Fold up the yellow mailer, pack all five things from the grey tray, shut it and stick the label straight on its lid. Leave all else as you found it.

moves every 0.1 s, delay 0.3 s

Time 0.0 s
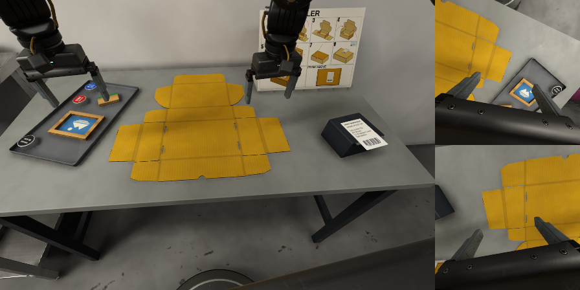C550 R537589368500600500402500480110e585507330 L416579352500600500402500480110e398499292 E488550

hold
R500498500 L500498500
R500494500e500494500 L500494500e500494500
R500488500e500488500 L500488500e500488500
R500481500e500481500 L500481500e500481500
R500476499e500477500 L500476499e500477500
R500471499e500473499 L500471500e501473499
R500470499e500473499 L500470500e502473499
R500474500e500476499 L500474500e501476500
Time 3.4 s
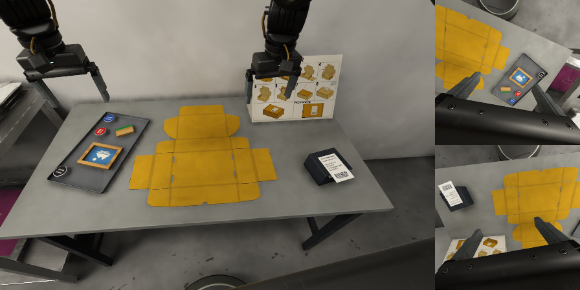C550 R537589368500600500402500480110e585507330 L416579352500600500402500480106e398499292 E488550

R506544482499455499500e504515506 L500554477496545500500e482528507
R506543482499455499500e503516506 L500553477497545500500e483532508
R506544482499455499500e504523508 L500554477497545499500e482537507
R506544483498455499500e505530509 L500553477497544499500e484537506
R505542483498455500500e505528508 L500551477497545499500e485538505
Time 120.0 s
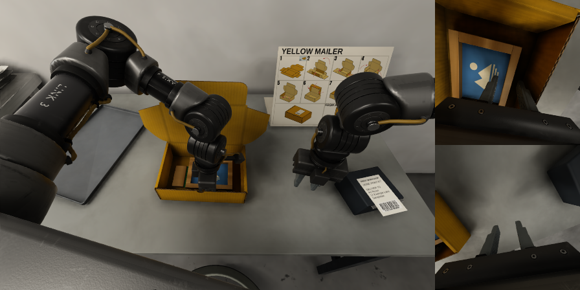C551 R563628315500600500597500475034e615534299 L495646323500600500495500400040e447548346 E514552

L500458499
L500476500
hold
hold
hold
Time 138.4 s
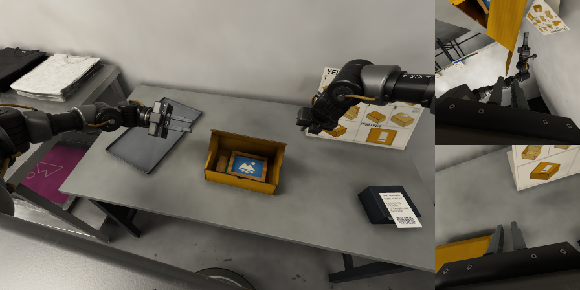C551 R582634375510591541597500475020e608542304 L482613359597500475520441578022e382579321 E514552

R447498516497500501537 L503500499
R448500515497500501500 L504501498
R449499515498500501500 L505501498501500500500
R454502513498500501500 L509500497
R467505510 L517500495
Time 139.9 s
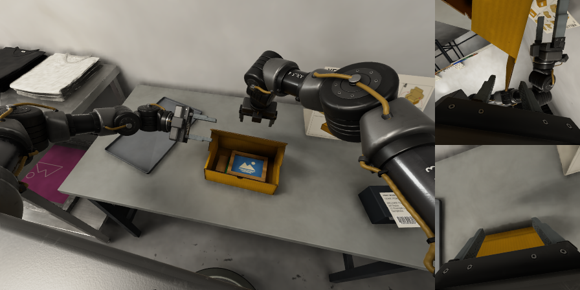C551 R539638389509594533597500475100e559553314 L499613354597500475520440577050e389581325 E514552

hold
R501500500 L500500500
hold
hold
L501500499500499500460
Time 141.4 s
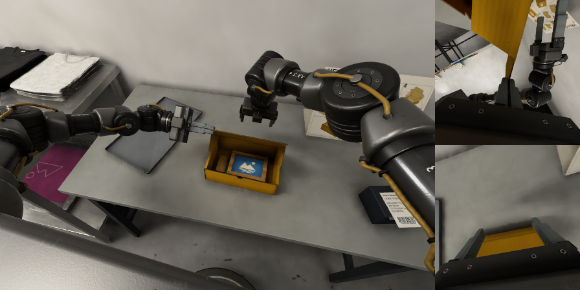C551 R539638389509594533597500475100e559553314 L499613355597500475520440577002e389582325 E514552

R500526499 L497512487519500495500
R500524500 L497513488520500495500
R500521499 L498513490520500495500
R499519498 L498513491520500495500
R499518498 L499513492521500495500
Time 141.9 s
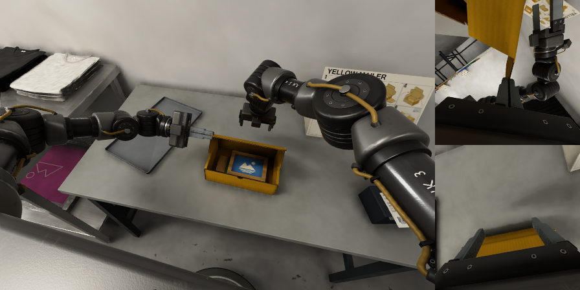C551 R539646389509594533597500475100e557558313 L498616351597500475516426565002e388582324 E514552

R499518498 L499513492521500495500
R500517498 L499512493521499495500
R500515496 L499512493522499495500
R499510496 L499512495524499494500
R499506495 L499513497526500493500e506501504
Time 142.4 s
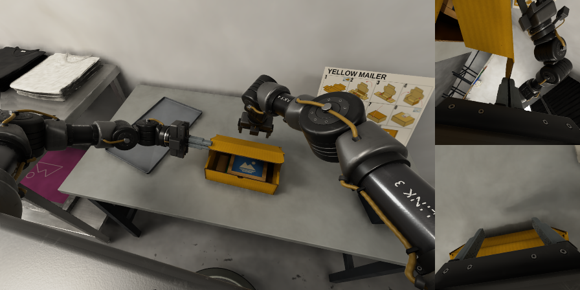C551 R539655388509594533597500475100e554566312 L497623346597500475510408538002e388584323 E514552

R499504494 L500513499528500493500e507501505
R499502494 L500512501528500493500
R498502494 L501512501529500493500
R498501494 L501512501529500493500
Re505503500 L501511502528500493500
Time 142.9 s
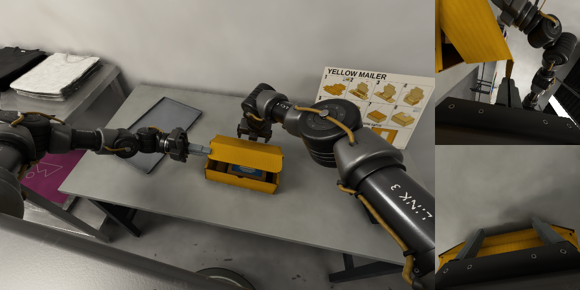C551 R539660386509594533597500475100e555569312 L496629344597500475499400499002e389585324 E514552

L501511504528500493500
R501501499 L502511505528500493500
L502511506529500493500
L502511506528500493500
L502509504523500494500
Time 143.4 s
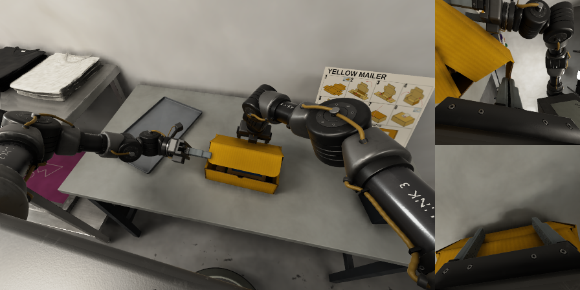C551 R538661384509594533597500475100e558569312 L497634345597500475488412454002e393587326 E514552

L501505502514500497500
hold
hold
hold
hold
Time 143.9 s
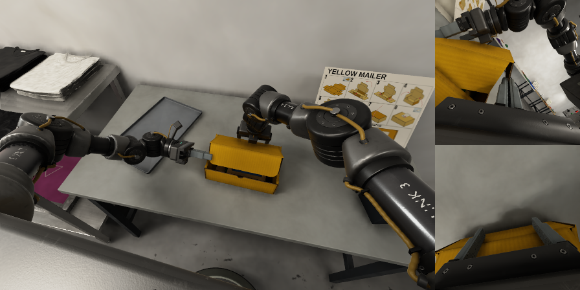C551 R538661384509594533597500475100e558569312 L497639348597500475480438424002e398590327 E514552

R499499500
hold
L500500499501500500500
R500500499
hold
L500500500
L500498499501500500540
L498488494501500500540
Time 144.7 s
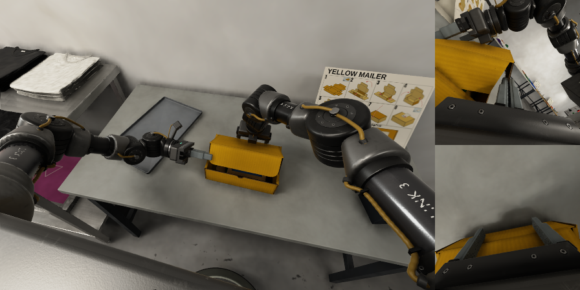C551 R538661384509594533597500475100e558569312 L497639348597500475480438424002e397589327 E514552

L496477489501500500540
L487472490504500499540
L477476495507500499540
L464484504514500497532
L458489510520501496500
L471488515532501494500e490481500
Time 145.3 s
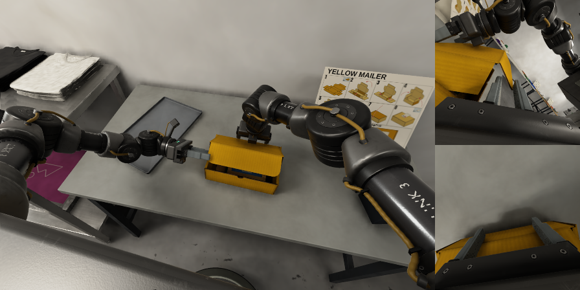C551 R538661384509594533597500475100e558569312 L495632345597500475480439423033e392584327 E514552

L493482517542501491500e502479509
R500500500 L513477517551501489500e510480514
L521477516552501490500e511484512
L531482509541500492500e516487514
L540488500526500495500e519493514
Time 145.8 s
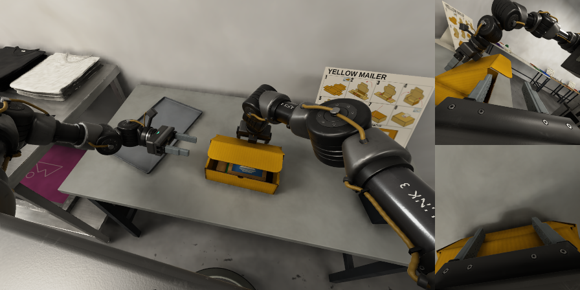C551 R538661384509594533597500475100e559569312 L482624349597502476477478405065e386574325 E514552

L549496491512500498500e523504513
L551499488
L540507487501500500500
L523513489501500500500
L508519493502500499500
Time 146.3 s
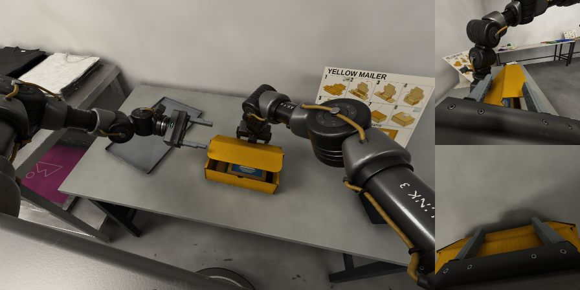C551 R538661384509594533597500475100e558569312 L498617352597505477477537410065e393569332 E514552

L502521498
L501522505
L503521510499500501500
L504519513497500501500
L503519514495500502500
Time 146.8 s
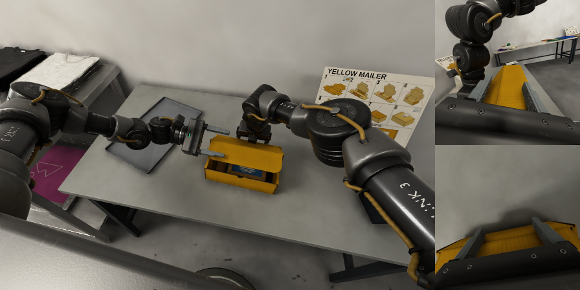C551 R538661384509594533597500475100e558569312 L509623348597504477477540411065e401575334 E514552

L503517513490499503500
L503514512486499504500
L503512510483499505500
L502513508485499504500
L501516503493499502500
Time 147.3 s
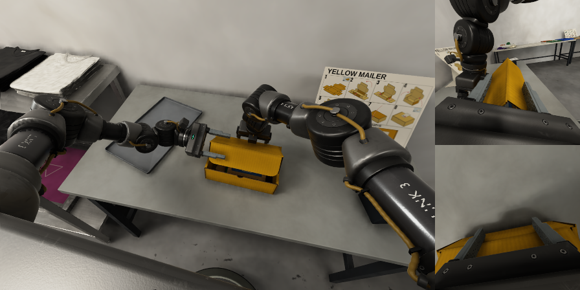C551 R538660384509594533597500475100e558569312 L510632353597505476476533409065e406583334 E514552

L499520497504499500500
L498520494513499498500
L497522491516499497500
L497520490
L497518490502500500500
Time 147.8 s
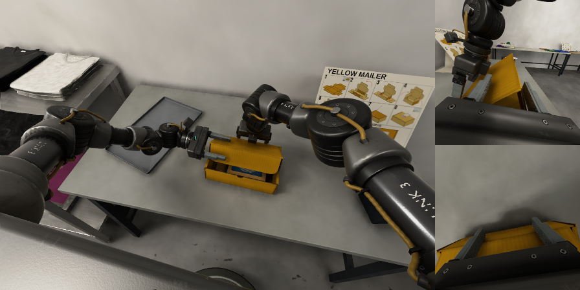C551 R538660384509594533597500475100e558569312 L511639355597504475475517405066e410590332 E514552

L498512493498500501500
hold
L500503499
hold
hold
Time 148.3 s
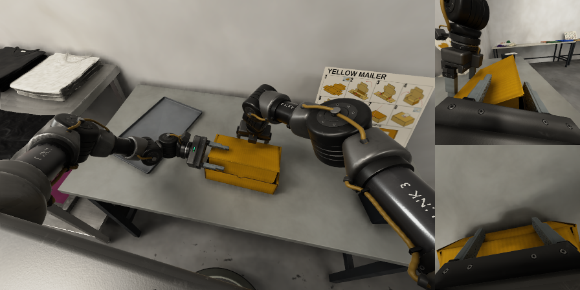C551 R538660384509594533597500475100e558569312 L510647351597504476476530408066e411594330 E514552

R501500503 L499502496497500501534
R502500506 L499502493495500502500
R503500508 L498502491494500502500
R503498508 L498501492495500502500
R503492507 L498503492497500503500
R502485506 L498505492500500503500
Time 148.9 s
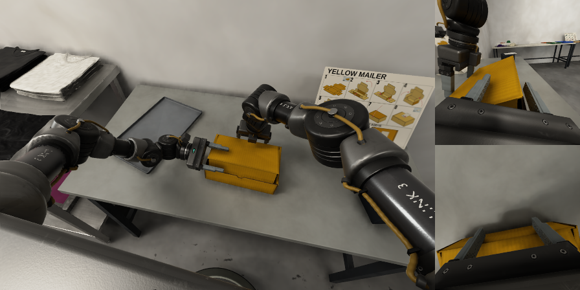C551 R538661385508594533597500475100e556569312 L509648350597505477476527407078e410595330 E514552

R503479505 L498509492502500504500
R502477504 L498511491502499504500
R501475502 L499510493502499505500
R499474498 L499510494501499504500
R498473494 L500509497501500504500
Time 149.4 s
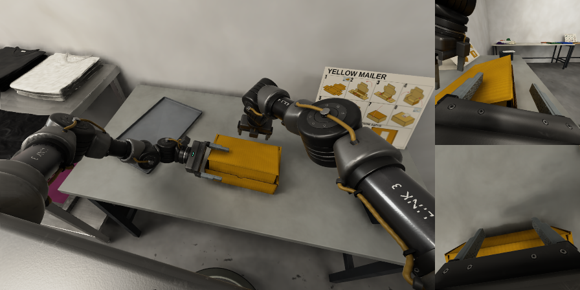C551 R539656388509594533597500475100e554568312 L509649346597508477476523406100e408593330 E514552

R499473492 L500510497500500503500
R498473491 L500508498500500503500
R499475492 L499509497500499503500
R499482494 L500509498
R499491496 L500510498
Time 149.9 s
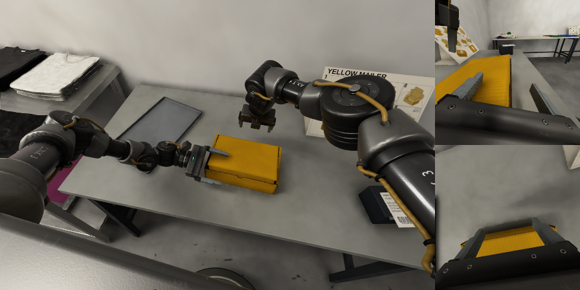C551 R539643387509594533597500475100e561557314 L508653344597514478476525406100e408592330 E514552

R499497499 L500508499500500501500
R500499500 L500502501
L500486501
L500470500
L500458500e487466511
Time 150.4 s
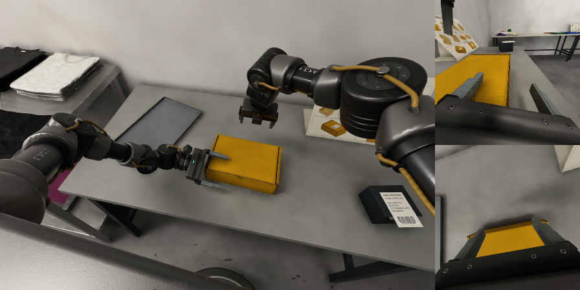C551 R538636384509594533597500475100e566551314 L508657343597516479476525406100e409593330 E514552

L500461499
L500474500
hold
hold
hold
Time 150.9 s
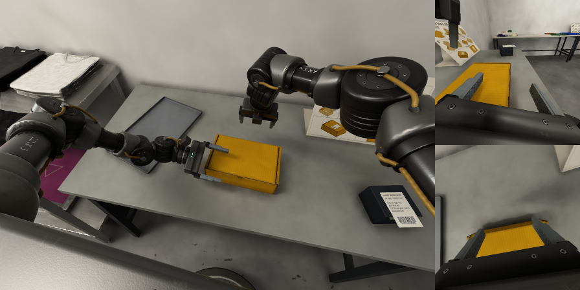C551 R538635384509594533597500475100e566551314 L508644343596517480476525406100e404583333 E514552

hold
R519500489503505505460e544504497 L491499498495493506500e482492494
R538500478507509510460e583506491 L482498496490485512500e466485488
R553498471509512514460 L475497494487480517500
R552497469510511515460 L477497492487481517500
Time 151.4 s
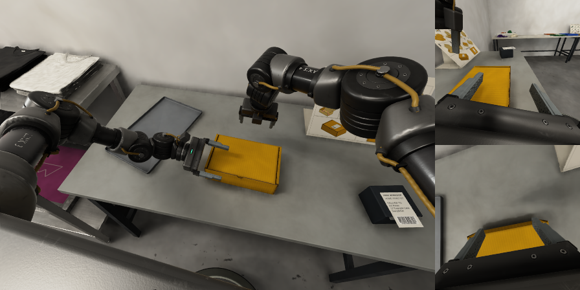C551 R538635384509594533597500475100e566551314 L508642343596517479476524406100e403581333 E514552

R551497469509512514460 L474498493487481517500e467482484
R549498470509512514463 L472499494487481516500e469484483
R549499471509512514500 L470499495486480517500e474483485
R550498471509511514500 L472498494487481517500
R552499470509511514500 L473498493487481517500
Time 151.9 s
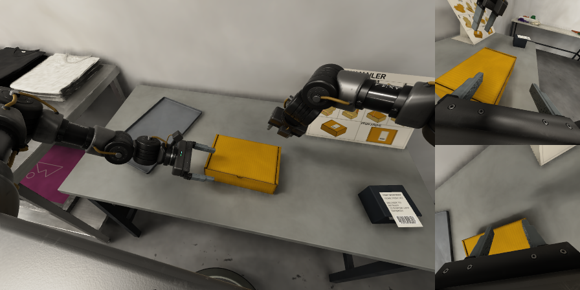C551 R559635372497589545589523461053e606554305 L497641341592538501501502400100e386572328 E514552

R552499470509511514500 L473498492487481517500
R550500471509512514500 L472498492486481517500
R550501472509512514500 L471499492486480517500
R550502472509512513500e535509432 L471499491486481517500
R552502471509511513500 L471498491486481517500e509478510
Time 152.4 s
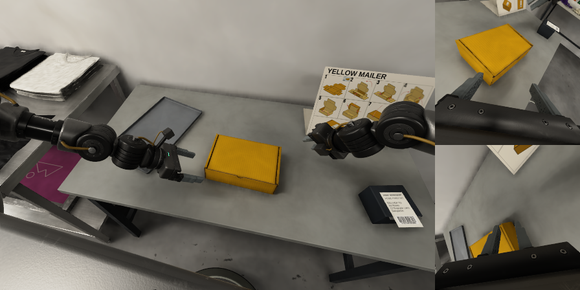C551 R583634358488579560572548450030e638561279 L484640338575564518535485407100e377563322 E514552

R552503470509511514500 L472497491487481517500e516475515
R552504470509511514500 L471498491487480517500e523473517
R551503471510512514500 L470498490486481518500e527475521
R551503472510512513500 L470498490486481518500
R552503471509512513500 L470497490486480518500
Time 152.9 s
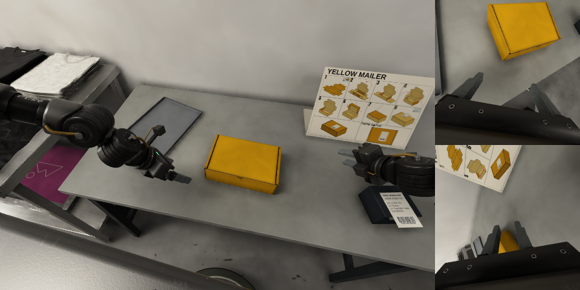C551 R608635344485567573548570447030e655566246 L470639333548585521567480428100e379553325 E514552

R552504470509511514500 L470497489486480518500
R552504470509511514500 L470496488486480518500
R550504472509511513500 L471495488487481517500e518489509
R533502482506508508500 L481497492491487512500e511498506
R513501492
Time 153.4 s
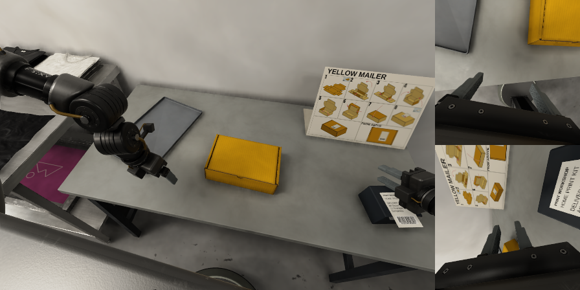C551 R633636330487551585520585452030e659565221 L455638328517598511590489458100e391541332 E514552

L498501499
hold
hold
hold
B499500499
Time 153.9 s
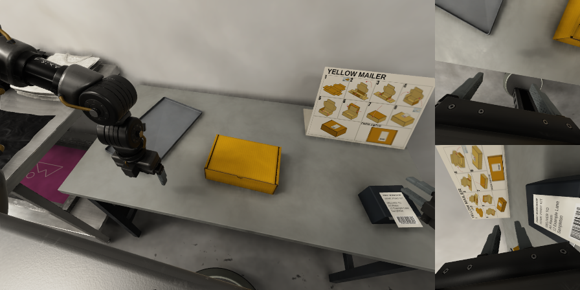C551 R647638322490542590505591458030e659565214 L448636325500600501597500475100e395538335 E514552

B490500494
B475500486
B460501476
R500496492 B452501471
R501497493501500500500 L500497495 B452501471
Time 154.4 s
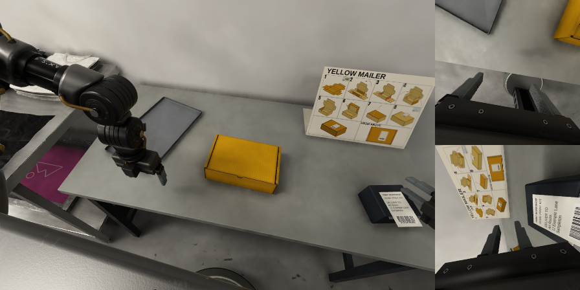C551 R646638322490543590505590458030e659565213 L447637325500600500597500475100e395538334 E514552

R500499499 B460501478
B477500486
R499502507
hold
hold
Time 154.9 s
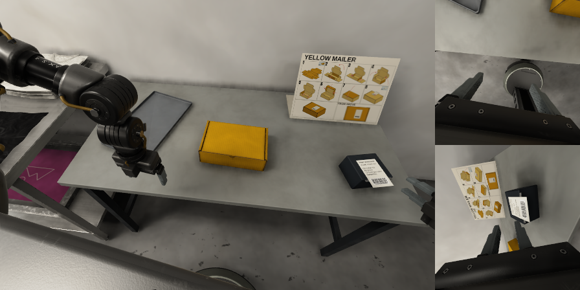C551 R647637323490542590505591459030e659565216 L448636326500600501597501475100e396538337 E514552

hold
hold
hold
hold
hold
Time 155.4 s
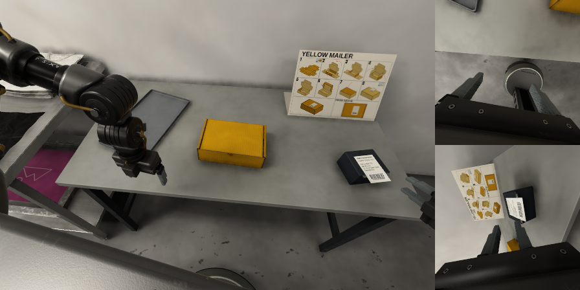C551 R646638322490542590505591458030e659565213 L448637325500600500597500475100e396538334 E514552

hold
hold
R500502500
R499518505
R499535511
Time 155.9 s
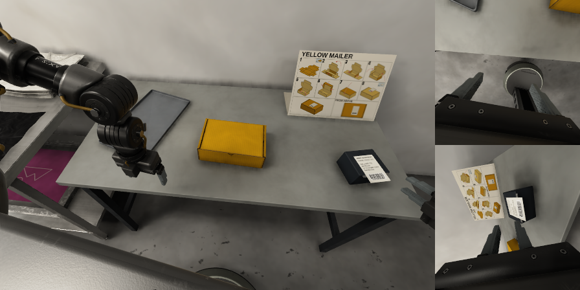C551 R646638322490542590505591458030e659565213 L448636325500600500597500475100e396538334 E514552

R499545515
R499542517
R498531521
R497519525
R497508526
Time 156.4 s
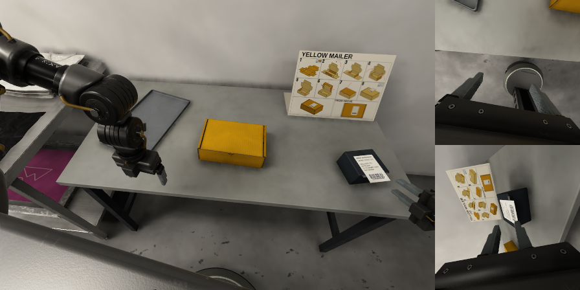C551 R646648325490542590505591458030e658572220 L448636325500600500597500475100e396538335 E514552

R497503522
R499501514
hold
hold
hold
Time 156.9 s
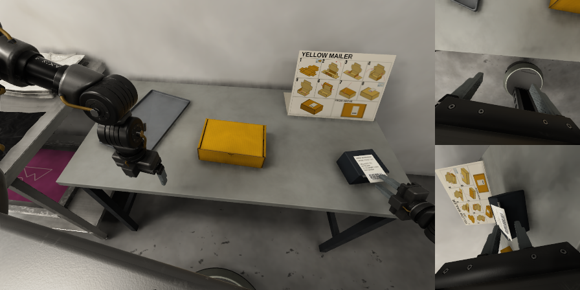C551 R645658336490542590505591458030e654582231 L448636325500600500597500475100e396538335 E514552

hold
R499500500500500500469
hold
hold
hold
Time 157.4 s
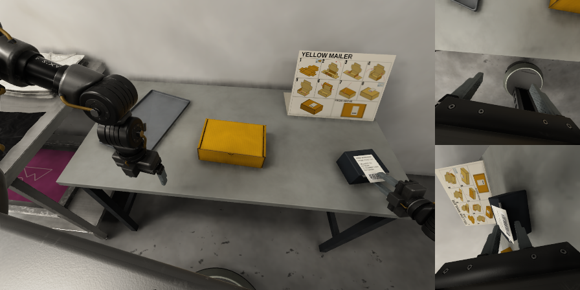C551 R645658338490542590505591458030e654582232 L448636325500600500597500475100e396538335 E514552

hold
hold
R500503497
R500494497
R500480497
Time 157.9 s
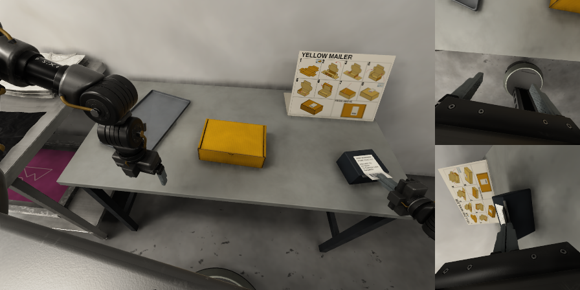C551 R646655339490540591505592460000e655582233 L448636326500600501597500475100e396538336 E514552

R500463497e510472488
R497457499
R492459503
R482469508500501500500
R469480513500502500500
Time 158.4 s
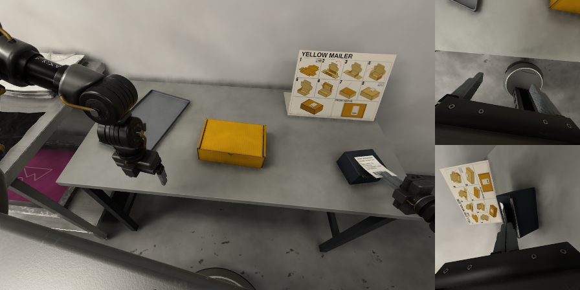C551 R645649337491542590505591458000e656576229 L448636325500600500597500475100e395538335 E514552

R454491516500503500500
R446496518500503500500
R443498519500503500500e491516531
R443499519500503500500e489517535
R443500519500503500500e485520538
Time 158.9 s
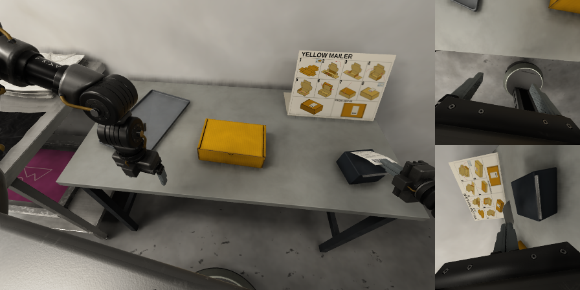C551 R634635342493542590504591458000e657571229 L448636325500600500597500475100e396538335 E514552

R442500519500504501500e482523539
R441500520500504500500e477526541
R443500519500503500500e474526541
R442500519500503500500e469526542
R443499519500504500500e466524542
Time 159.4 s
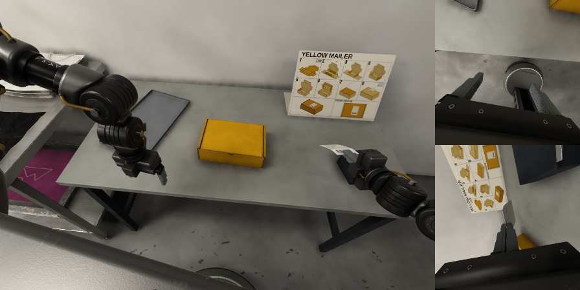C551 R606635351498542591501591458000e651580246 L448636325500600500597500475100e396538335 E514552

R442499519500504500500e460525543
R442500519500503500500e456523543
R443500519500503500500e453520542
R442499519500503500500e449515542
R442499519500504500500
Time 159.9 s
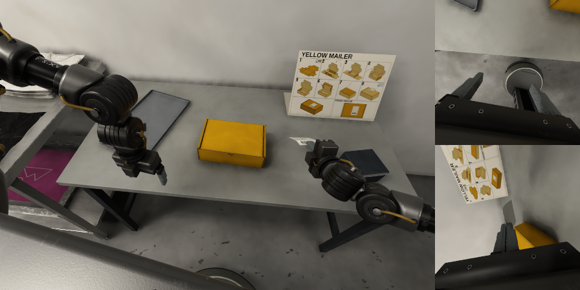C551 R578635360503542591499591458000e636593266 L448636325500600500597500475100e396538335 E514552

R443499519501504500500
R442500519501504500500
R443499519500503500500
R442499519500503500500
R443499519500503500500
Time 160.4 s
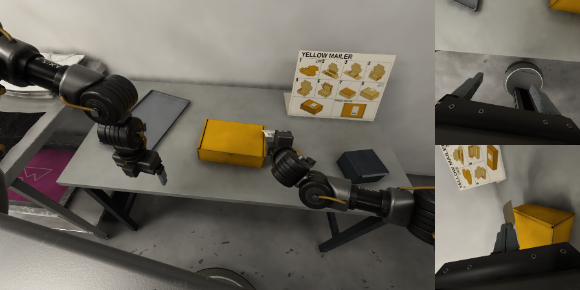C551 R550635370508542590496591458000e611600286 L448637325500600500597500475100e396538335 E514552

R454499515500503500500
R475500507
hold
hold
R502499500
